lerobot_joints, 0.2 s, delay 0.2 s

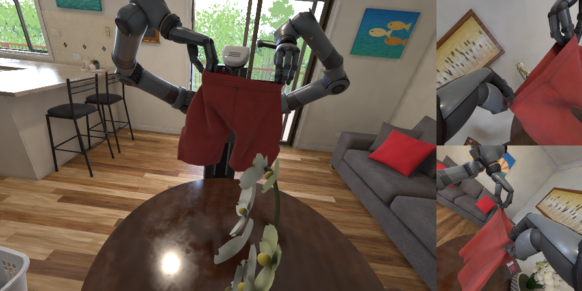R joints 130 96 -96 92 -24 74 138, 438 -166 1253, 11 31 -94, 32 89 33, 0, tips 16 43 122, 24 53 126, 6 53 124, -13 48 121. L joints 123 80 -60 107 -87 80 -131, 439 55 1251, 40 -12 -91, -88 24 -42, 0, tips 15 -48 121, 24 -56 125, 6 -56 125, -13 -48 121. Torso joints 494. Camera 1040 -213 1327, -88 15 -45, 12 99 9
{"right_j1.pos": 130.3, "right_j2.pos": 95.9, "right_j3.pos": -96.3, "right_j4.pos": 91.9, "right_j5.pos": -23.5, "right_j6.pos": 74.2, "right_j7.pos": 138.4, "right_grip.pos": 0, "right_thumb_x.pos": 16.1, "right_thumb_y.pos": 42.8, "right_thumb_z.pos": 122.3, "right_index_x.pos": 24.0, "right_index_y.pos": 53.4, "right_index_z.pos": 125.6, "right_middle_x.pos": 5.6, "right_middle_y.pos": 52.6, "right_middle_z.pos": 124.0, "right_ring_x.pos": -12.6, "right_ring_y.pos": 47.8, "right_ring_z.pos": 121.5, "left_j1.pos": 123.1, "left_j2.pos": 80.0, "left_j3.pos": -60.1, "left_j4.pos": 107.4, "left_j5.pos": -87.2, "left_j6.pos": 80.4, "left_j7.pos": -131.4, "left_grip.pos": 0, "left_thumb_x.pos": 15.4, "left_thumb_y.pos": -47.8, "left_thumb_z.pos": 120.5, "left_index_x.pos": 24.2, "left_index_y.pos": -55.5, "left_index_z.pos": 125.2, "left_middle_x.pos": 5.6, "left_middle_y.pos": -55.7, "left_middle_z.pos": 125.1, "left_ring_x.pos": -12.7, "left_ring_y.pos": -48.0, "left_ring_z.pos": 121.1, "t1.pos": 493.7}

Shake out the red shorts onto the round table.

{"right_j1.pos": 131.9, "right_j2.pos": 85.4, "right_j3.pos": -99.9, "right_j4.pos": 78.3, "right_j5.pos": -22.7, "right_j6.pos": 80.4, "right_j7.pos": 135.2, "right_grip.pos": 0, "right_thumb_x.pos": 21.0, "right_thumb_y.pos": 71.1, "right_thumb_z.pos": 107.5, "right_index_x.pos": 21.9, "right_index_y.pos": 31.6, "right_index_z.pos": 115.0, "right_middle_x.pos": 5.6, "right_middle_y.pos": 43.4, "right_middle_z.pos": 119.7, "right_ring_x.pos": -12.8, "right_ring_y.pos": 48.1, "right_ring_z.pos": 121.3, "left_j1.pos": 127.0, "left_j2.pos": 70.3, "left_j3.pos": -65.0, "left_j4.pos": 90.2, "left_j5.pos": -86.2, "left_j6.pos": 86.0, "left_j7.pos": -138.3, "left_grip.pos": 0, "left_thumb_x.pos": 21.2, "left_thumb_y.pos": -71.3, "left_thumb_z.pos": 107.6, "left_index_x.pos": 22.2, "left_index_y.pos": -34.3, "left_index_z.pos": 115.1, "left_middle_x.pos": 5.6, "left_middle_y.pos": -45.5, "left_middle_z.pos": 119.8, "left_ring_x.pos": -12.8, "left_ring_y.pos": -48.8, "left_ring_z.pos": 121.1, "t1.pos": 492.4}
